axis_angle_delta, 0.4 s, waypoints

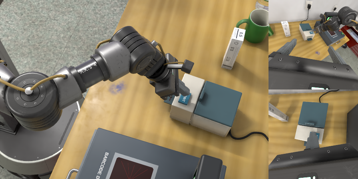R 722 -64 129, 56 17 -81, 28 -96 0, 0. L 510 145 327, 62 -60 -51, -63 -77 13, 110. Camera 746 -569 997, -16 47 -87, 95 31 -1

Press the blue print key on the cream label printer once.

right position: 0.5 0.1 -2.3; rotation: 0.27 -0.95 -0.13 0.2; gripper: 0.0
left position: -0.1 0.0 0.0
